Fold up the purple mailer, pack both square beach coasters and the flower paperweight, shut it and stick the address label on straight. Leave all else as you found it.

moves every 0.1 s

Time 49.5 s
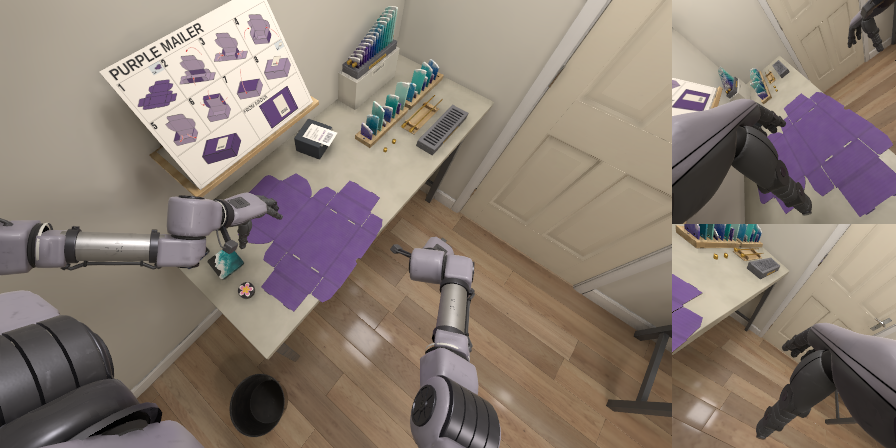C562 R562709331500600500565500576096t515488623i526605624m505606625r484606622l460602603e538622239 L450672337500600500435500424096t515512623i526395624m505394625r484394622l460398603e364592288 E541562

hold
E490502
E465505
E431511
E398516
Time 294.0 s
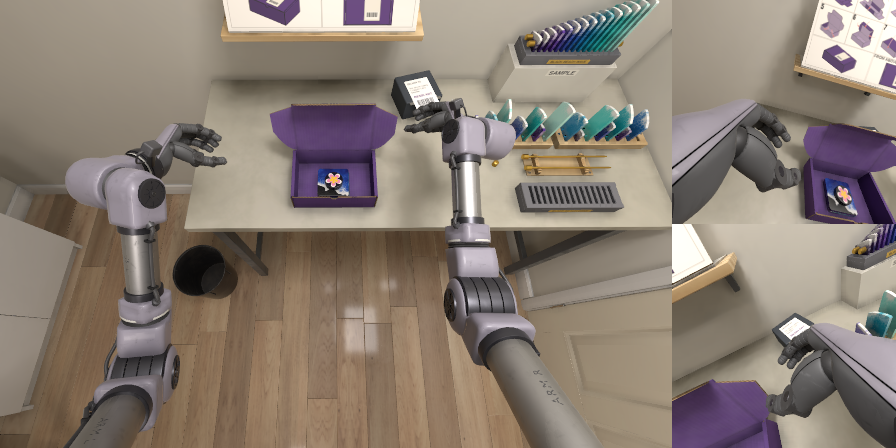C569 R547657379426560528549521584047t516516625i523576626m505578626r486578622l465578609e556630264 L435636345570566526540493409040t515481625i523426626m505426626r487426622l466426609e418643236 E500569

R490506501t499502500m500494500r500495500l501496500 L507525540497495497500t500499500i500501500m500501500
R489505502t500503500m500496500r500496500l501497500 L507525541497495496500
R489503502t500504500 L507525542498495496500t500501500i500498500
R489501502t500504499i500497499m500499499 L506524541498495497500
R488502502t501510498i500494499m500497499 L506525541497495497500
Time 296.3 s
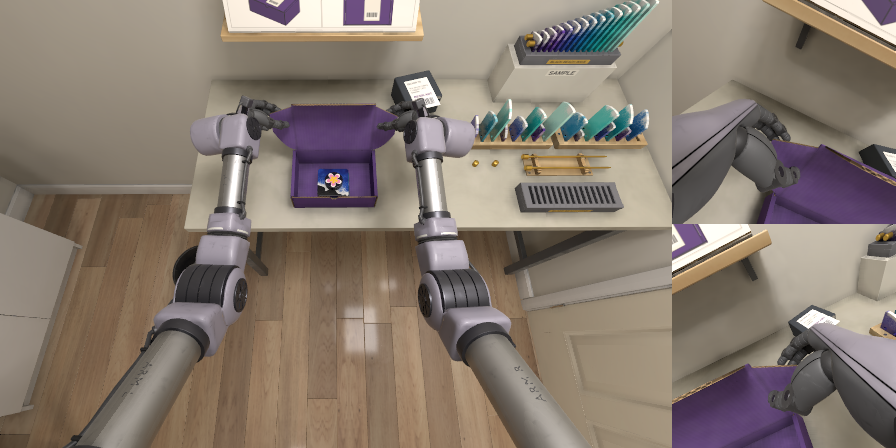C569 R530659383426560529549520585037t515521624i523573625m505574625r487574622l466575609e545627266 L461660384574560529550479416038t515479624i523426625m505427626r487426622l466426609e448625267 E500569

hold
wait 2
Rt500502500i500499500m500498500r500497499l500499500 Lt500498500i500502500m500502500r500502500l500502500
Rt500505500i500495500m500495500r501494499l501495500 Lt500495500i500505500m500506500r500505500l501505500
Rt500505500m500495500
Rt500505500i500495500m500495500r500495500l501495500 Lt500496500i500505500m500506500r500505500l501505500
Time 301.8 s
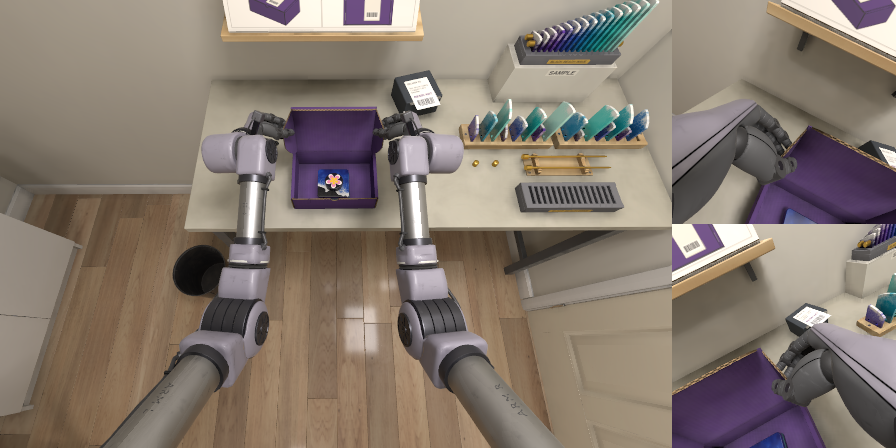C569 R525657373428561533554520582014t516534624i522566626m505561625r488557620l470557609e538634255 L467657372571561534555480419013t516468624i522438625m505442625r488441620l471447609e456635255 E500569

R489499495500491502500t499486500i501507498m500511500r499510501l498512501 L510499496499509498500t499513500i501488499m500483499r499489501l497486501
R489498497500491503500t499493501i500503498m500506501r499509501l498508500 L510499497500510498500t499506501i501493499m500491501l498491500
R491499497500490503500t500499501i500497498m500501501 L509499497500510497500t500500501m500498501l499494500
R501500498499489501500i499493499 L499500499500510498500i500504499m500502501
R514501500499489500500i499490499l500501500 L486500501499510500500i499507500
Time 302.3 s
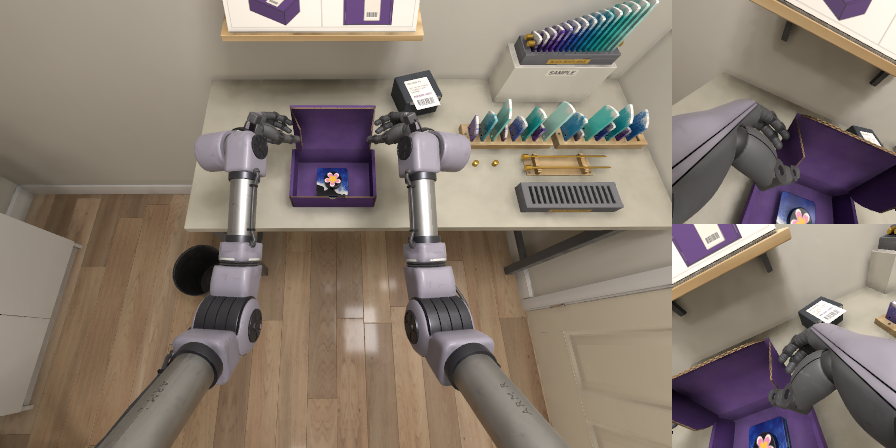C569 R522657370422559521541522588036t515523625i523578624m505570625r487569622l467570609e541634257 L469657370578559522542478412037t515478625i523423624m505429625r487430621l467430610e452634257 E500569

R526500503499492500500t500501500i499490500 L473500504499508500500t500499500i499507500m500501500
R534501505500494500500i499493500 L466501505499506500500i499506501
R535502507i500497501 L465502507i500503501
R531503511500498500500i500501501 L469503511500502500500
R519504519 L481504519
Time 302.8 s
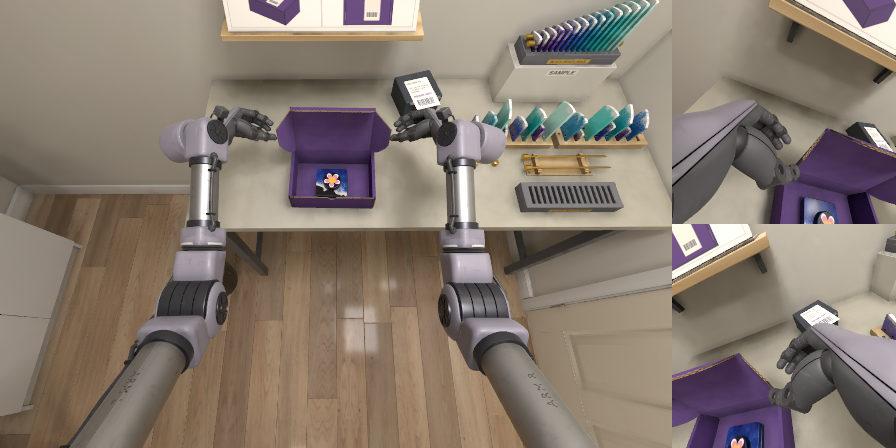C569 R537658373421560514533522592030t515524625i522568625m505570626r487570622l467571609e555631263 L454658373579559514533477409032t515477625i523430625m505430625r487430621l467429610e438630263 E500569

R507505525 L492505525
R500505524 L500505524
R500504517 L501504517
R499503508 L501503508
hold
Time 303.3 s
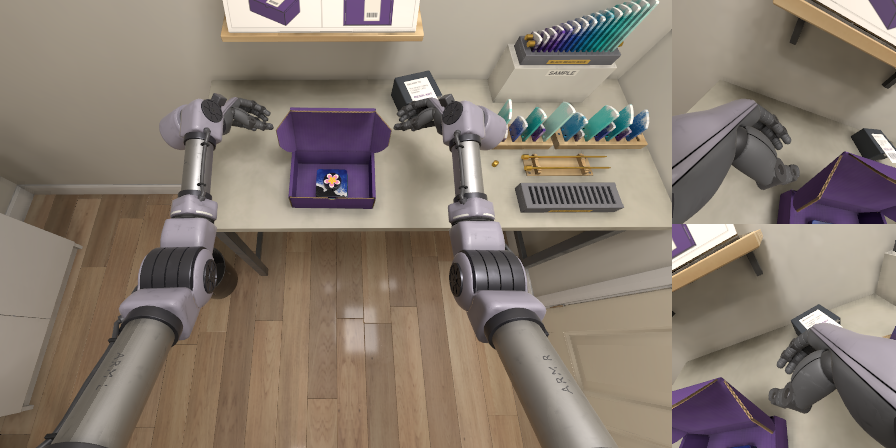C569 R539660383421559513532523592030t515524625i522569625m505570626r487570622l467571609e557620272 L452660382580559514533477408032t515477625i522430625m505430625r487430621l467429610e437619273 E500569

hold
R500500500 L500501499
hold
hold
hold
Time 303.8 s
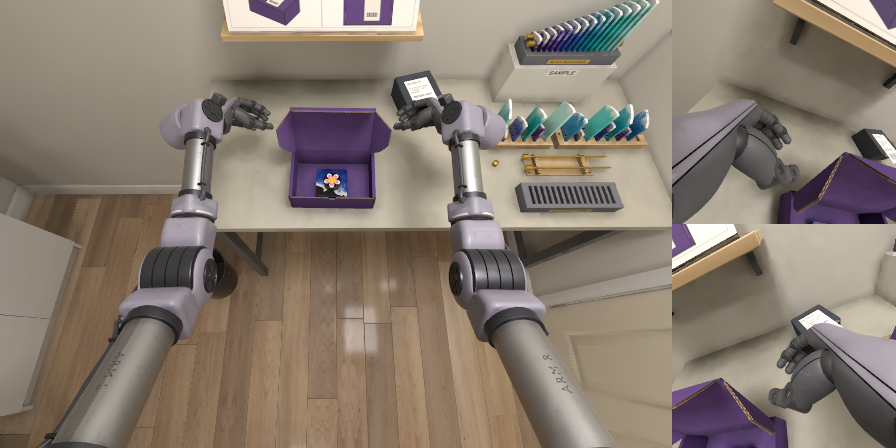C569 R539660383421560513532522592030t515524625i522569625m505570626r487570622l467571609e556620273 L452660382579559514533477408032t515477625i522430625m505430625r487430621l467429610e437619273 E500569

R494500498502499501500 L506500499502502500500
R486500495504497501500 L514500497504505499500
R478500492506496501500 L522500495506507499500
R472500491507495501500 L526499495508508499500
R471500494505494501500 L527499496506508499500
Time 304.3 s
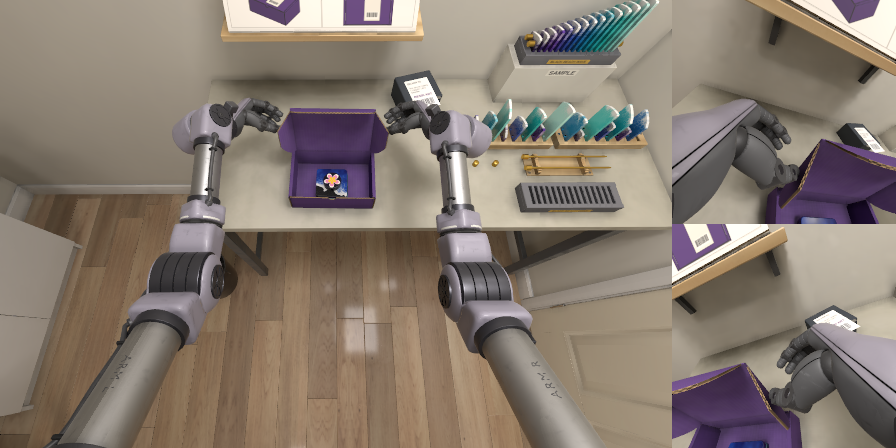C569 R529660380419557513526515595029t515525624i522569625m505570626r487570622l467571609e553625269 L461660381581557511523486404031t515476625i522430625m505430625r487430621l467429610e439621271 E500569

R472500497503494501500 L526500498502507498500
R475499499501495501500t500498500 L524499499500505499500
R476500499500496501500 L522500498500504499500t501501500
R481500498500497501500t501497500 L517500497
R488500499t502498500 L511500499
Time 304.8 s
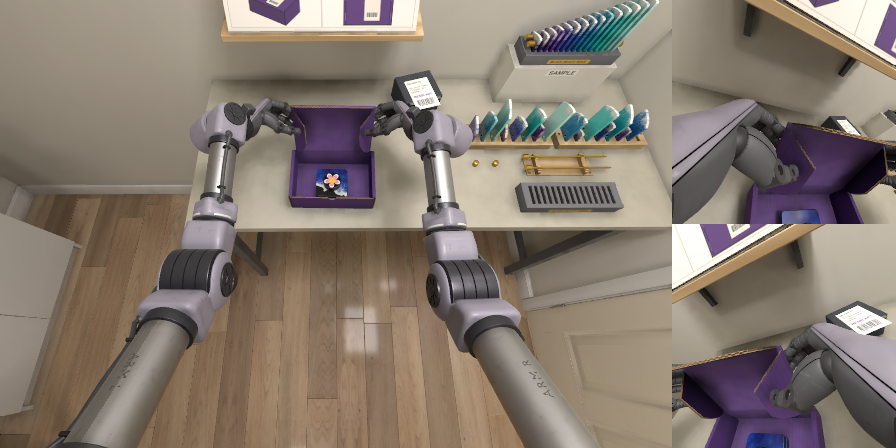C569 R518659379418556508519513597032t514523624i523570625m505570626r487570622l467571609e548624269 L472659379583556506516486402031t514476624i522430625m505430625r487430621l467429610e444620272 E500569

R493500499 L506500499t502501500
hold
R499500500t502500500
Rm500499499
Ri500498500l500498500 Li500502500m500502500r500501500l500502500
Rt501500500i499495500m500499500l501495500 Li499506500m500505500r500505500l501505500
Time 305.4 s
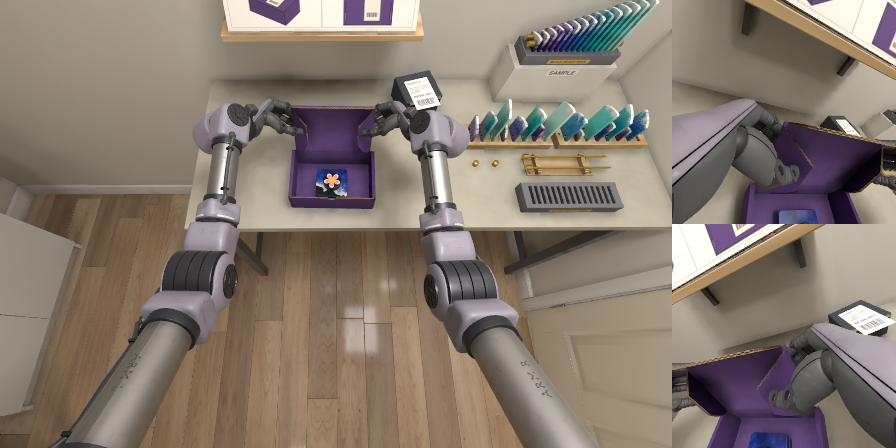C569 R517659378417556508518513597033t515522624i523570625m505570625r487571622l467570609e547624269 L473659379583556506516486402032t515477624i522431626m505430625r487430621l467430610e445621271 E500569

Ri499491500l502492500 Lt500499500i499509500m500508500r501508500l502508500
Rt501505500i500498500m500499500r500498499l501496500 Li499506500m500504500r500505500l502507500
Rt501515497i500496498m500497499r500497499 Lt501489498i500502499m500499499r500501500l501503500
Rt502524494i500494497m500495498r500497499 Lt502479495i500503498m500499499r500501500
Rt502522494i499491497 Lt503474493i499508497m500503498r500503499
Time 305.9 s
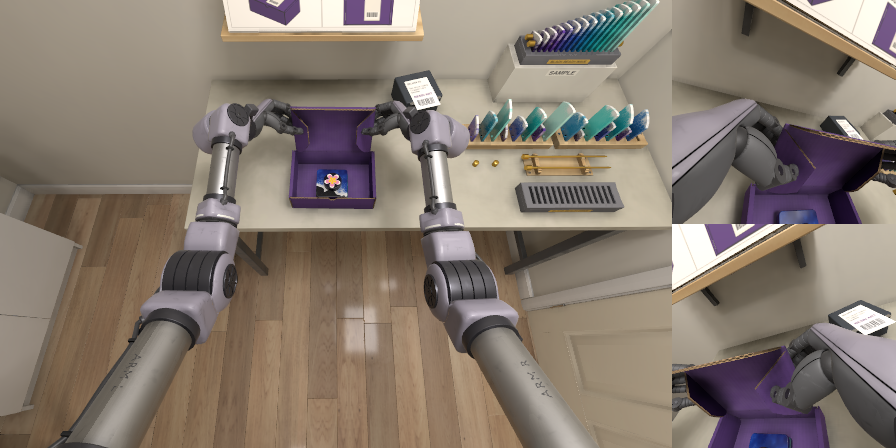C569 R517659378417556508519513597020t515531623i522566625m505567625r487569621l468565609e547624269 L473659379583556506516486402023t515472623i522436625m505434625r488434622l469437610e445621271 E500569

Ri499488497m500493498r500496499 Lt503482494i499510496r500505499
Rt501505499m500493498r500499500l501497500 Lt502489497i499513496m500506499r500506498l500502500
Rt500500501i499492498m500495499 Lt501493498i499512496m500506499r500506498l501503500
Rt500501501m500496500r500500501l501496500 Lt500497500i499508498m500503500
Rt500503500i500495499l501497500 Lt500498500i500504499l501503500
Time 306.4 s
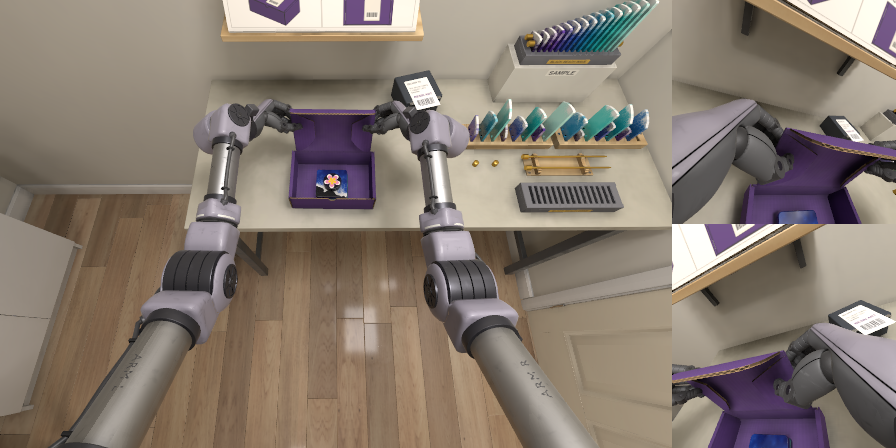C569 R517659378417556508519513597007t515537622i522559623m505561623r487566621l469562609e547624269 L473660379583556506516486402004t516461621i521444623m505441623r488440620l469440610e445621271 E500569

Rt501506498m500497500r500499500l501497500 Lt500497500i500503500m500501501l501503500
Rt501507498i500494499m500497499r500498500l501497500 Lt500496499i500504499m500501500r500501500
Rm500496499 Lt500495499m500502500l500502500
Rt500506498 Lt500494499i500505499m500502500l500502500
Rt500506498i500494498m500496499r500498500l500499500 Lr500502500
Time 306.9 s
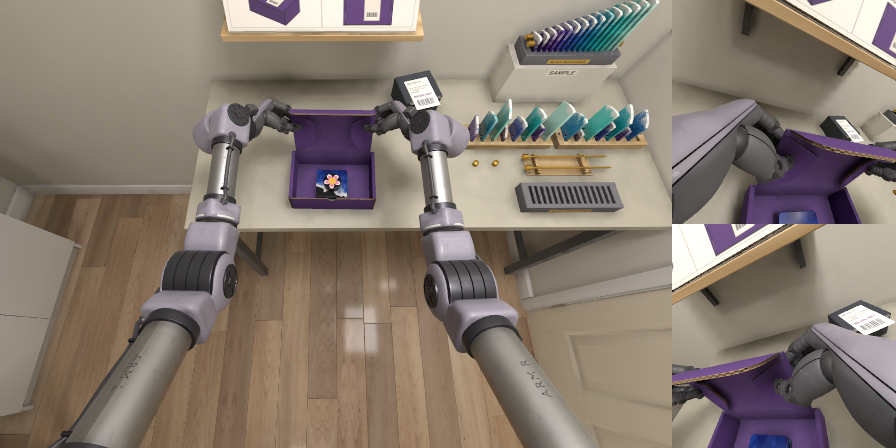C569 R517659378418556508519513597005t515538622i521557624m505559624r488564621l470558609e547624269 L473659379583556506516486402004t515462622i521444624m505442624r488440620l470443610e445621271 E500569

Rt500507498l500499500 Lt500493498i500506498m500503499l500502500
L500500500i500506498m500504499l500502500
Rr500498500l500499500 Lt501493498r500503499
Ri500494498m500496499
Rl500499500 Lt501492498l500501500
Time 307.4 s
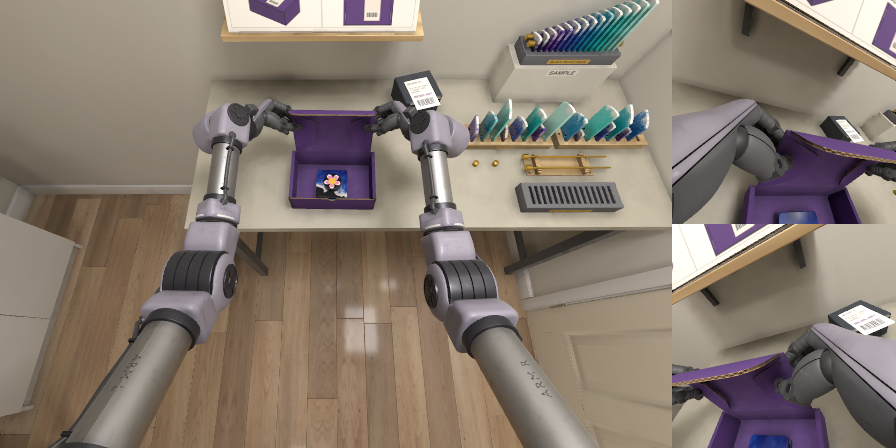C569 R517659378418556508519513597003t515539622i521556624m505558624r488562621l470556609e547624269 L473659379583556506516486402002t515461623i521445624m505443624r488441621l470446610e445620271 E500569

Rt500505499i500495499m500497499 Lt500493498i500505499
Rt500502500i500499500m500499500 Lt500497499i500502500m500501500r500501500
Rt500500499i500501500m500501500r500501500l500501500 Lt500500499i500499500m500499500r500499500l500499500
Rt500500499r500502500 Lt500501500
Rt500499500i500501500m500502500l500502500 Lt500501500i500499500m500499500r500499500l500498500
Ri500501500r500502500l500502500 Lt500501500i500499500m500499500r500499500l500498500
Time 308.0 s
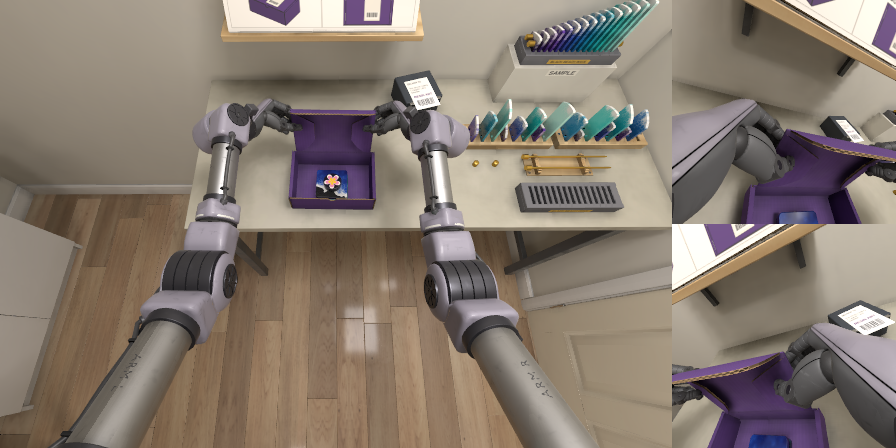C569 R517659378418556508519513597007t514537622i521558624m505560624r488563621l470557609e547624269 L473659379583556506516487402006t515464623i521443625m505442625r488440621l470445610e445620271 E500569

Rt500498500i500502499m500503499r500503500l499504500 Lt500502500i500498500m500497500r500497500l499496500
Rt501493501i501507500m500507500r499506500l499507500 Lt501507500i501492499m500492499r499494500l499495500
Rt501488501i501511500m500510500r499507500l498512500 Lt501513501i501487500m500489500r499490500l498491500
Rt501486501i501511501m500508501r500504500l498510500 Lt501514500i501487499l497487500
Rt501488501i501509501m500503501 Lt501512501i501492501m500496501r500496501l498490500
